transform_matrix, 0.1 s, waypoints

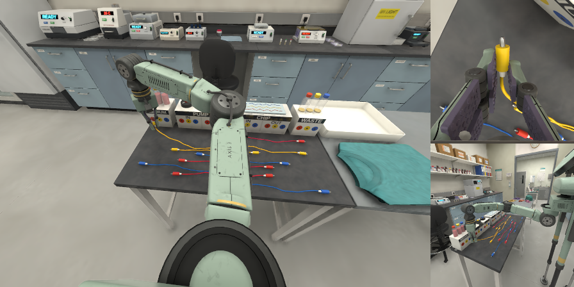R 726 331 84, 0 0 -100, 57 -82 0, 12. Base. Head 5 47. Camera 235 7 510, 68 6 -73, 9 -100 0
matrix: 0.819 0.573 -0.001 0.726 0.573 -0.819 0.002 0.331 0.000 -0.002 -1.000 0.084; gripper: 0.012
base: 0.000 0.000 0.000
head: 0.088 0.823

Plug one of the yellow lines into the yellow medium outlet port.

matrix: 0.906 0.423 -0.002 0.736 0.423 -0.906 0.002 0.337 -0.001 -0.003 -1.000 0.083; gripper: 0.000
base: 0.000 -0.001 -0.001
